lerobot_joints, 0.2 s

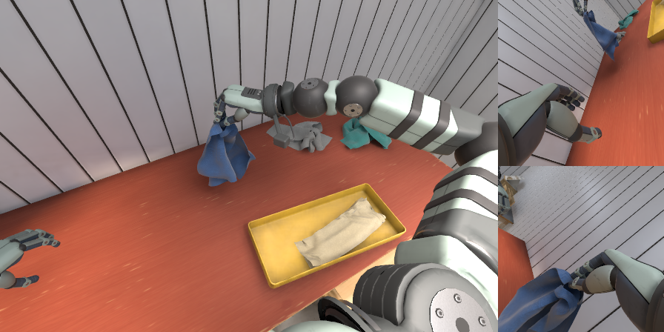R joints 107 76 85 120 24 -4 -81, 518 -176 1191, 41 42 -81, 58 56 59, 0, tips 12 31 106, 18 44 106, 2 42 106, -10 39 102. L joints 127 88 50 125 30 -7 -96, 450 245 1054, 24 -24 -94, -65 68 -34, 55, tips 12 -5 104, 17 -73 105, 4 -73 105, -10 -73 102. Torso joints 802. Base. Head -28 50. Camera 121 -36 1531, 57 -30 -77, -47 -88 0
{"right_j1.pos": 107.4, "right_j2.pos": 75.8, "right_j3.pos": 84.6, "right_j4.pos": 119.9, "right_j5.pos": 24.3, "right_j6.pos": -4.2, "right_j7.pos": -80.8, "right_grip.pos": 0, "right_thumb_x.pos": 11.9, "right_thumb_y.pos": 31.0, "right_thumb_z.pos": 105.6, "right_index_x.pos": 18.1, "right_index_y.pos": 44.0, "right_index_z.pos": 106.1, "right_middle_x.pos": 2.2, "right_middle_y.pos": 42.5, "right_middle_z.pos": 106.2, "right_ring_x.pos": -9.9, "right_ring_y.pos": 39.1, "right_ring_z.pos": 102.4, "left_j1.pos": 127.3, "left_j2.pos": 87.8, "left_j3.pos": 49.8, "left_j4.pos": 125.1, "left_j5.pos": 30.2, "left_j6.pos": -7.1, "left_j7.pos": -96.1, "left_grip.pos": 68, "left_thumb_x.pos": 12.5, "left_thumb_y.pos": -5.3, "left_thumb_z.pos": 104.4, "left_index_x.pos": 17.5, "left_index_y.pos": -72.7, "left_index_z.pos": 105.4, "left_middle_x.pos": 3.6, "left_middle_y.pos": -72.9, "left_middle_z.pos": 105.2, "left_ring_x.pos": -10.5, "left_ring_y.pos": -73.2, "left_ring_z.pos": 102.0, "t1.pos": 802.3, "forward.pos": 0.0, "left.pos": 0.0, "turn_left.pos": 0.0, "pan.pos": -28.0, "tilt.pos": 50.0}

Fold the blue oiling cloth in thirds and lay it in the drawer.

{"right_j1.pos": 109.3, "right_j2.pos": 73.5, "right_j3.pos": 85.9, "right_j4.pos": 121.6, "right_j5.pos": 23.3, "right_j6.pos": -3.9, "right_j7.pos": -77.6, "right_grip.pos": 0, "right_thumb_x.pos": 18.6, "right_thumb_y.pos": 75.0, "right_thumb_z.pos": 77.7, "right_index_x.pos": 14.5, "right_index_y.pos": 17.3, "right_index_z.pos": 90.9, "right_middle_x.pos": 5.0, "right_middle_y.pos": 28.6, "right_middle_z.pos": 98.0, "right_ring_x.pos": -9.1, "right_ring_y.pos": 32.9, "right_ring_z.pos": 98.7, "left_j1.pos": 127.3, "left_j2.pos": 87.8, "left_j3.pos": 49.8, "left_j4.pos": 125.1, "left_j5.pos": 30.2, "left_j6.pos": -7.1, "left_j7.pos": -96.1, "left_grip.pos": 69, "left_thumb_x.pos": 12.4, "left_thumb_y.pos": -5.0, "left_thumb_z.pos": 104.4, "left_index_x.pos": 17.4, "left_index_y.pos": -72.9, "left_index_z.pos": 105.4, "left_middle_x.pos": 3.7, "left_middle_y.pos": -73.0, "left_middle_z.pos": 105.2, "left_ring_x.pos": -10.4, "left_ring_y.pos": -73.4, "left_ring_z.pos": 102.0, "t1.pos": 802.3, "forward.pos": -0.2, "left.pos": 0.0, "turn_left.pos": 0.0, "pan.pos": -28.0, "tilt.pos": 50.0}
